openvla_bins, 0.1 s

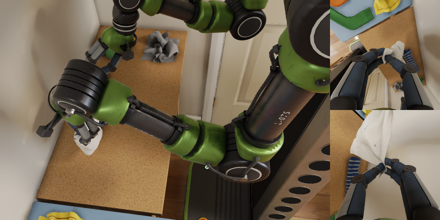R -193 -99 847, -65 70 29, -59 -23 -77, 0, tips 0 -7 145, 12 4 148, -12 1 147. L -190 56 741, 3 57 82, -79 -49 37, 0, tips 0 4 146, 12 -6 147, -12 -5 147. Base. Camera 1697, -3 -57 -82

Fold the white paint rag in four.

128 128 128 128 128 128 0 128 128 128 128 128 128 128 128 128 128 128 128 128 128 128 0 128 128 128 128 128 128 128 128 128 128 128 128
